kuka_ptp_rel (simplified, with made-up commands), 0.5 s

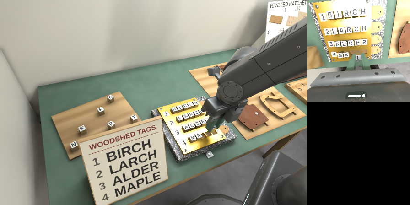R joints -5 28 124 0 28 31, 350 -40 79, 0 0 -100, -43 -90 0, 17. Torso joints 481. Base. Camera 300 381 554, 37 -57 -74, -76 -64 10

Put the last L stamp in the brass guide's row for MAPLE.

PTP_REL {A1 -0.03, A2 4.39, A3 0.76, A4 -0.10, A5 -5.16, A6 0.13}
GRIP(0.0)
